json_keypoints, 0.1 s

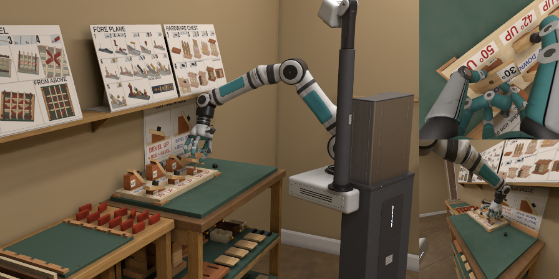R 559 343 915, -15 35 -92, 93 38 -1, 35, tips 0 -19 146, 109 -35 131, 17 23 147, -19 22 145, 20 6 93. Base. Camera -1106 1687 1473, 74 -63 -22, -65 -76 0
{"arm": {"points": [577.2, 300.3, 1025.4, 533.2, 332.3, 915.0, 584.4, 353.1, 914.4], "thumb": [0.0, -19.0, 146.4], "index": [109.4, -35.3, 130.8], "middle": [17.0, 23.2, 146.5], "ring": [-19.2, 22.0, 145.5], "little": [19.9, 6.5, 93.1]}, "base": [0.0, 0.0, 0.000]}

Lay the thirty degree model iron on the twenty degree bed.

{"arm": {"points": [577.4, 300.2, 1025.0, 540.3, 335.2, 914.5, 577.8, 350.6, 914.2], "thumb": [0.0, -11.9, 142.8], "index": [111.4, -35.9, 128.9], "middle": [16.8, 17.4, 145.0], "ring": [-18.5, 15.9, 143.6], "little": [19.8, 6.5, 93.1]}, "base": [0.1, 0.0, 0.000]}
